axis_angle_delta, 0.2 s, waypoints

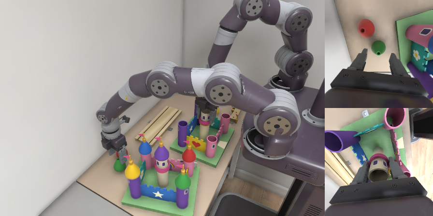R 326 -25 137, 0 0 -100, -99 16 0, 55. L 571 310 79, -1 0 -100, -99 16 1, 64. Base. Camera 62 745 784, 44 -68 -59, -85 -52 -3

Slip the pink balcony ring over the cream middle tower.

right position: 0.0 0.1 -0.5; rotation: 0.39 -0.92 -0.07 0.1; gripper: 5.2
left position: 0.0 0.0 0.0
base: 0.0 0.0 0.0
